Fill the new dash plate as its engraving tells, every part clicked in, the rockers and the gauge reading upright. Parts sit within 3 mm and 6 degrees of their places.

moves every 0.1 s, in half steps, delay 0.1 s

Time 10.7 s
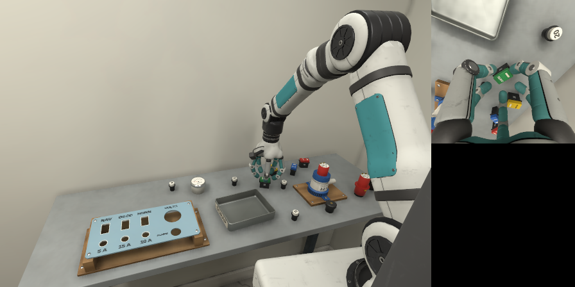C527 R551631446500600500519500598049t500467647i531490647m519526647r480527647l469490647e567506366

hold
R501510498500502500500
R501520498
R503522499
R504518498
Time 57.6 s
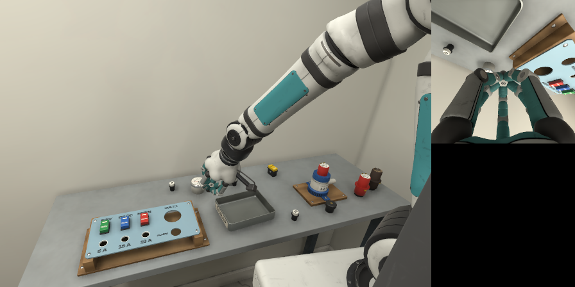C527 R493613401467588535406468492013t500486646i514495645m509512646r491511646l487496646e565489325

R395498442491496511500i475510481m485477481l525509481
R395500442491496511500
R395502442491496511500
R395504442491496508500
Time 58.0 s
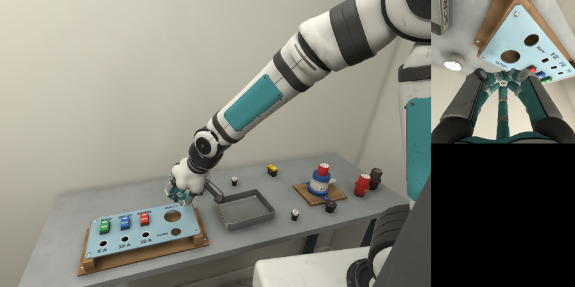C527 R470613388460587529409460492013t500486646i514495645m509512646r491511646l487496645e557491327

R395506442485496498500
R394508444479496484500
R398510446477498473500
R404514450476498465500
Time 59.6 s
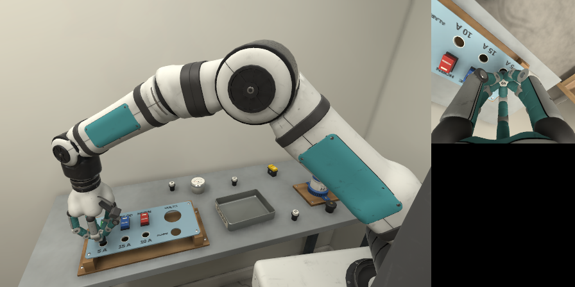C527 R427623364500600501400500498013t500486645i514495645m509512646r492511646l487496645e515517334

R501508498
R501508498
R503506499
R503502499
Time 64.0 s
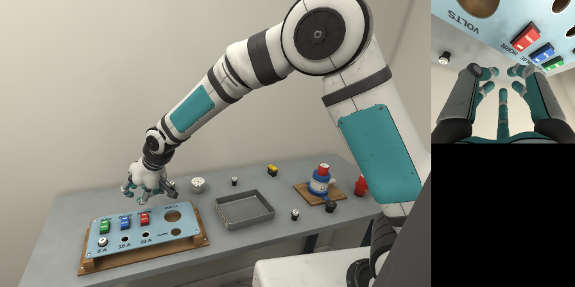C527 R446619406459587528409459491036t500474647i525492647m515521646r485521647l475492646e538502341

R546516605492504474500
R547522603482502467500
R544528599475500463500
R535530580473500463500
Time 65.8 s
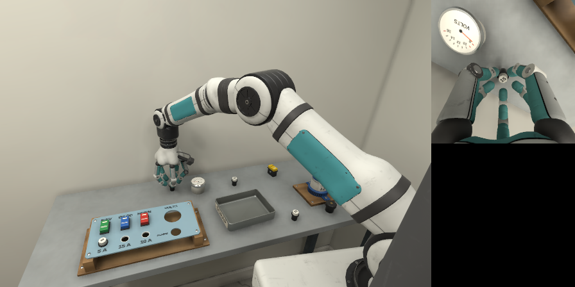C527 R460636438500600499400500498036t500474647i525492647m515521646r485521647l475492646e525534369

R503504499
hold
Rt500503500i497501500m499499500r502498500l502501500
Rt500507500i494502500m497496500r504495500l505502500
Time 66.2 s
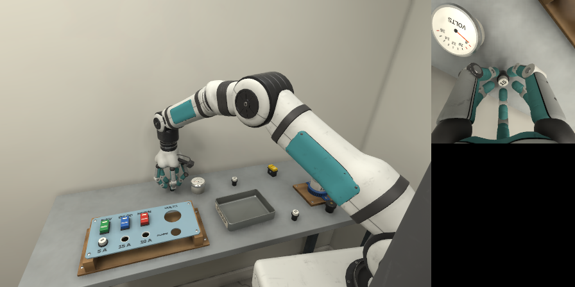C527 R460637438500600500400500498036t500474647i525492647m515521646r485521647l475492646e525534370

Rt500510500i491503500m495493501r506492500l508503501
Rt500511499i489504499m493491500r507491499l511503500
Rt500506500i494502500m493491500r503495500
Rt500505499i494502499m496495499r503495499l506502499
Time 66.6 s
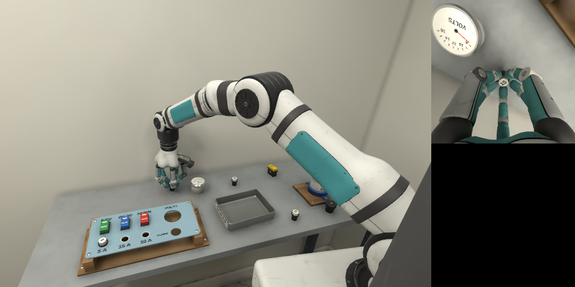C527 R460637438500600500400500498017t500485647i516495647m511514647r490514647l484495647e525534370

Rt500503498i495501497m497496497r503496497l504501497
Rt500507496i490503494m494492494r506492494l509503495
Rt500507495i489504493m493491493r507491493l510504494
Rt500508496m493491494r507491494l510504494
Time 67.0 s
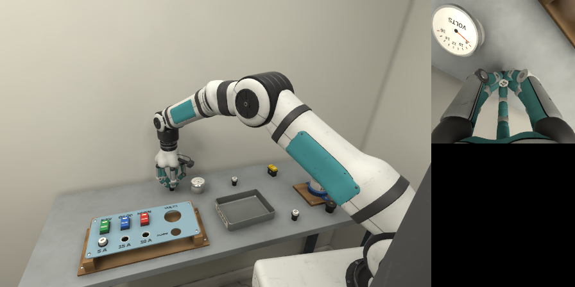C527 R460637438500600499400500498015t500486647i514495647m509513647r491513647l486495647e525534370

Rt500509495i488504493m493490493r508490493l511504493
Ri488504493m492489493r508489493l512504493
Rt500510495i488504493m491488492r509488492
R502494497t500511494i486505492m490487491r509487491l513505493
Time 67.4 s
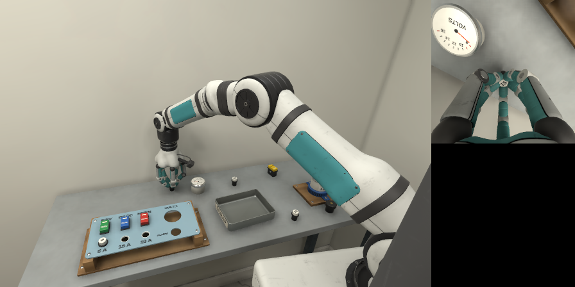C527 R460637438500600500400500498014t500486646i513495646m509512647r491513646l487495646e525534370

R500480496t500512493i485505491m490487490r510486490l514505492
R499460490505500503500t500513493i484506490m490486490r511485489l515505491
R495438472514500512500t500513492i483506489m489485489r511484488l516506490
R491426451520500521500t500514492i482506489m488484488r512483488l517506489
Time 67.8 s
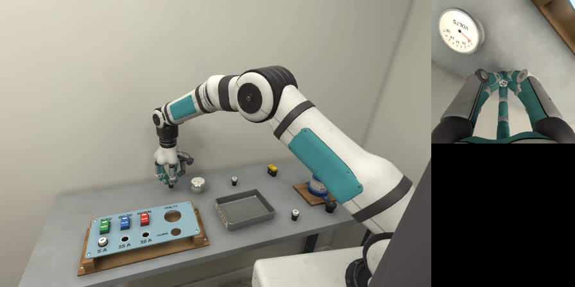C527 R459630435496600504400496497013t500486646i513496646m509512646r491513646l487496646e528526365

R488430429523502527500t500515491i481507488m488484487r512482487l518506488
R482444411526500531500i480507487m487483486r513481486l519507488
R476454398521500531500t500516490i479507486m486482485r514480485l520507486
R471466386514498529500t500517489i478507485m485481484r514480484l521508485
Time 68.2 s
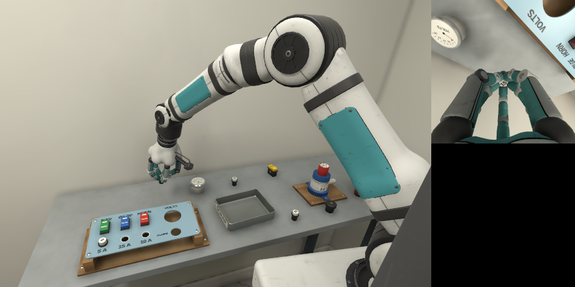C527 R454617417474594522403474495013t500486646i513496646m509512646r491512646l487495646e538505347

R469478378505498519500t500518489i477508484m485480483r515479483l522508485
R468486375493498508500t500519488i476508483m484479482r515478482l523508484
R465496376483498493500t500519487i475509482m484478481r516477481l524508482
R463506380476498474500t500520487i474509481m483478480r517476480l525509482
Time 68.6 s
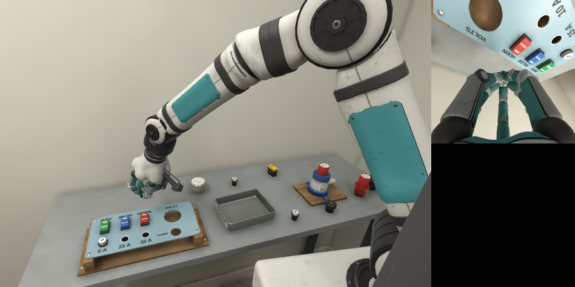C527 R447614390468593519405468495013t500487646i513495646m509512646r491512646l487495646e540499335

R463518391473498463500
R470528409474500457500
R481530436480500463500
R491528467488500477500
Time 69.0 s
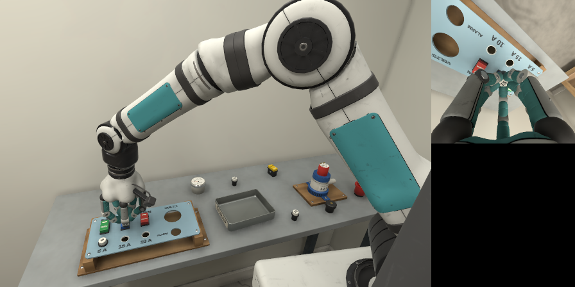C527 R440619369495600503400495498013t500487646i513495646m509512646r491512646l487495646e527507334

R498520487494500490500
hold
hold
hold
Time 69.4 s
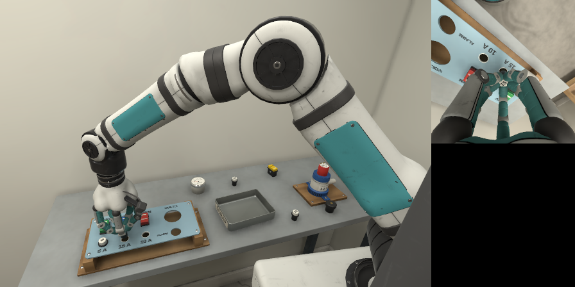C527 R440622368500600500400500498013t500487646i513495646m509512646r491512646l487495646e523510335

R503502499
R504508498
R504510498
R501508498
R500506500
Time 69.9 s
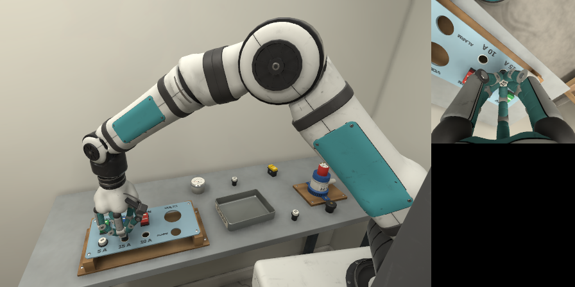C527 R440624368500600500400500498013t500487646i513495646m509512646r491512646l487495646e523511335

R501506498
Rt500520486m482478479r517476479
R503500499
hold
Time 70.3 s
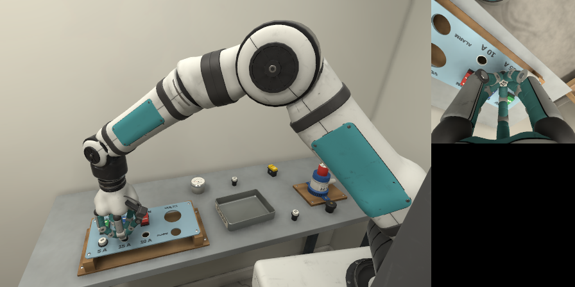C527 R440626368500600500400500498013t500487646i513495646m509512646r491512646l487495646e522511335

hold
R503506499
R503514499
R503518499
R501518498
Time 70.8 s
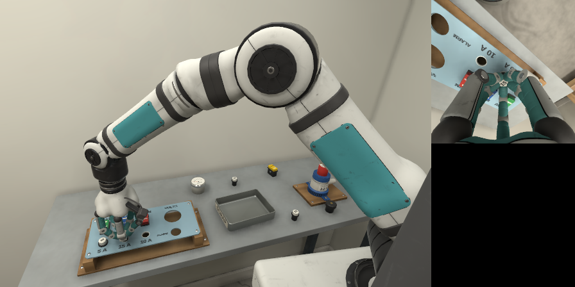C527 R440628368500600500400500498013t500487646i513495646m509512646r491512646l487495646e521512336

R501518498
R501516498
R503522499
R503526499t500520487i473509480m483477480l527510480
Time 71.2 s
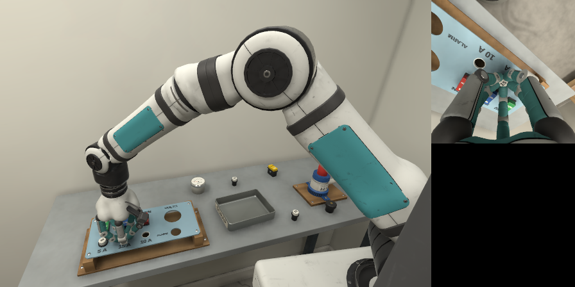C527 R440630368499600500400499498013t500486646i513495646m509511646r491512646l487495646e520513336

R503526499
R503524499
R503514499
R503504499
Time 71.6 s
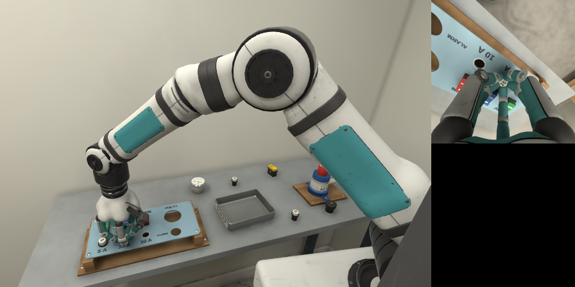C527 R440630368499600500400499498012t500486646i513495646m509511646r491512646l487495646e520513336

R503498499
R503494499
R503492499
hold
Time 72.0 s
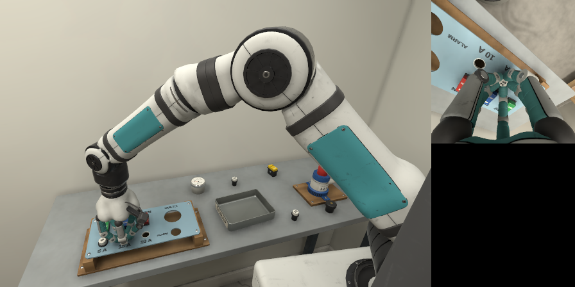C527 R440630368500600500400500498013t500486646i513495646m509511646r491512646l487495646e521513336

hold
R501494498t500511494i485505491m491488491r509487491l515505491
R501496498t500499500i499500500m500499500r500499500l501500500
Ri501500500m500501500r500501500l499500500
R501498498m500501500r500501500
Rt500500499i500500499r500500499l500500499
Rt500500499i500500499m500501499r500501499l499500499
Rt500496499i504499499m502504499r497504499l495499499
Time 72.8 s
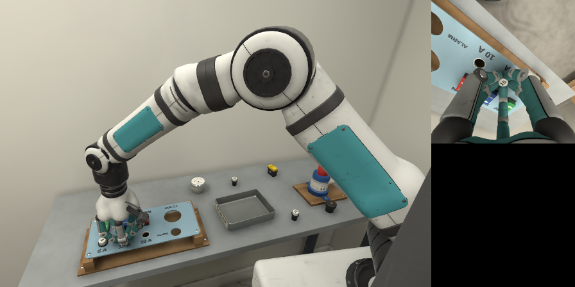C527 R440630368500600500400500498017t500483647i516494647m511513647r490514647l485494647e521513336

Rt500493500i507499500m504506500r496506500l493499500
Rm503505500r497504500
R505496499i504499501r498502501
R507484500t500499500m500501500l499500500
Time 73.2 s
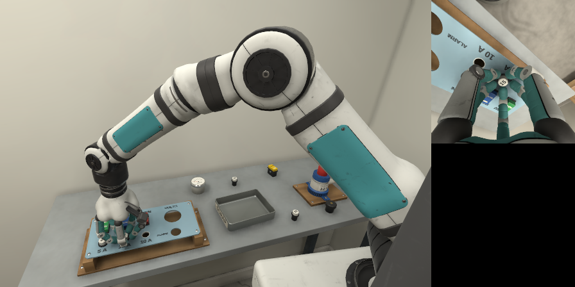C527 R440630368500600500400500498029t500477646i521493646m514518646r487518646l479493646e521513336

R515468502501500503500t500498500i502499500m501502500r498502500l498499500
R542456508506500513500t500497500i503499500m502503500r498503500l497499500
R568450514513500526500t500498500
R591454518517502535500
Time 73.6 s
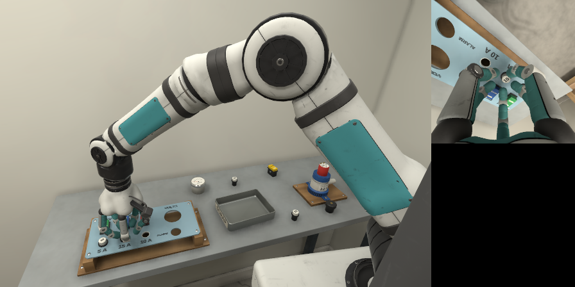C527 R446623369493600503400493498034t500475646i524492647m515520646r485520646l476492646e533502333

R605466522520502537500
R614476527522502534500
R621484526523502527500
R625490528521504516500
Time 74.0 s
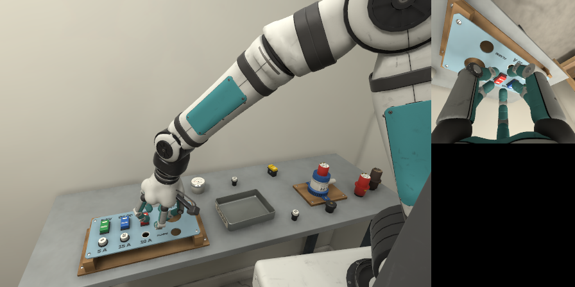C527 R468616375467592519406467496036t500474646i525492647m516521646r485521647l475492646e559490324

R626494529514504504500
R625498531508504493500
R624502533505506487500
R625504535499506481500
